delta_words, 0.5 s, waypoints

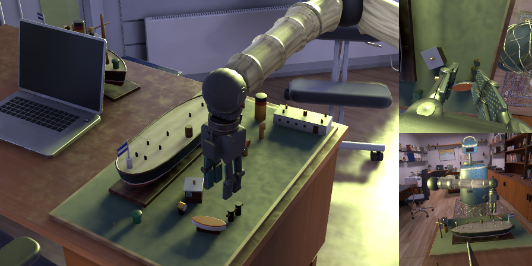R 36 810 998, -1 100 1, 75 1 -66, 40. Camera 1657, -1 56 83, 100 2 0

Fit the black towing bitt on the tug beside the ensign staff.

R right 26 down 36 near 7 cw 1
